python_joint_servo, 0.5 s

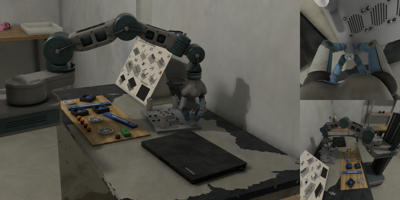R joints -20 47 65 54 0 61 -34, 678 -183 56, 0 0 -100, 99 12 0, 35, tips 0 -27 158, 27 0 157, 0 27 158, -26 0 157. Torso joints 573. Base. Camera -310 -1392 641, 51 80 -32, 84 -54 1
arm.servo_j([-0.348, 0.825, 1.130, 0.943, 0.001, 1.069, -0.595])
arm.gripper.move(0.035)
arm.move_thumb(0.000, -0.027, 0.158)
arm.move_index(0.027, 0.000, 0.157)
arm.move_middle(0.000, 0.027, 0.158)
arm.move_ring(-0.026, 0.000, 0.157)
torso.move(0.573)
base.move(0.000, 0.000, 0.000)

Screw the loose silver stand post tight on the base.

arm.servo_j([-0.296, 0.759, 1.101, 1.001, 0.010, 1.043, -1.656])
arm.move_thumb(0.000, -0.026, 0.157)
arm.move_index(0.026, 0.000, 0.157)
